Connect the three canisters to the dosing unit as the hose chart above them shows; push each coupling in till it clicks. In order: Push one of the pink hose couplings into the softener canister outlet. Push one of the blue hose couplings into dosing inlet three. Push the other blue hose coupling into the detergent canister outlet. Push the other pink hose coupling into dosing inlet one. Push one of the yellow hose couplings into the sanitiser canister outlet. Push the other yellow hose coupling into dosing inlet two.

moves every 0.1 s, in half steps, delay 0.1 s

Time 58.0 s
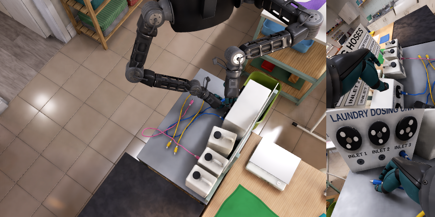C567 R568906434557577531548500412009t516529624i515564626m506544574r490540566e445839452 L557820395504600501502499600042t515492624i515415625m506456574r490460566e640764455

R496500499i500494500 L469572431498486492500e431528456
R492478497t498504500i500494500 L471572432498486492500e426526460
R484454492500502500500t499502500e475478480 L472572431498488492500e422532465
R467442473500512500500t501508498i502492497m500500499r500500499e461474490 L476574436500488493500e428538471
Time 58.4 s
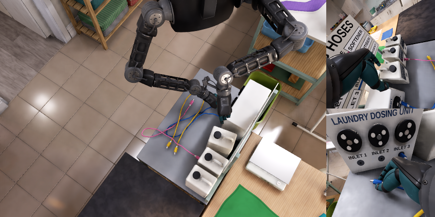C567 R567901433557577530547500412005t515531625i515559626m506544574r490540566e442837450 L552835380511599501492499600042t515492624i515415625m506456574r490460566e625770446

R450446457502522501500t502517494i503484493m500500497r500500497e451476508 L482572444499490494500
R439456447503530499500t503523491i504479490e449480521 L496566463498494496500
R434464441501534498500m500500497r500500497e452482525 L507558478
R431470437500536500500t503522492i504478491m500500497r500500497e457484524 L511544488
